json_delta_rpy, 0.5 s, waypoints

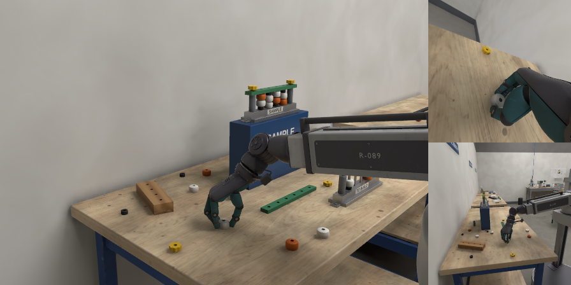R 603 -128 18, 0 0 -100, 87 49 0, 26, tips 15 26 121, 21 65 123, 4 67 123, -12 60 119, -28 62 108. Base. Camera 209 807 526, 39 -88 -27, -91 -41 0

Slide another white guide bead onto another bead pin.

{"arm": {"position": {"x": -29.2, "y": -57.0, "z": 30.0}, "rotation": {"roll": 0.0, "pitch": 0.1, "yaw": -0.3}, "grip": 0.11, "thumb": {"thumb_x": 1.9, "thumb_y": 9.8, "thumb_z": -2.6}, "index": {"index_x": -0.5, "index_y": -8.9, "index_z": -2.0}, "middle": {"middle_x": 0.0, "middle_y": -1.4, "middle_z": -0.6}, "ring": {"ring_x": 0.0, "ring_y": 0.4, "ring_z": 0.0}, "little": {"little_x": 0.1, "little_y": 0.5, "little_z": 0.0}}, "base": {"forward": -0.1, "left": -0.5, "turn_left": 0.0}}
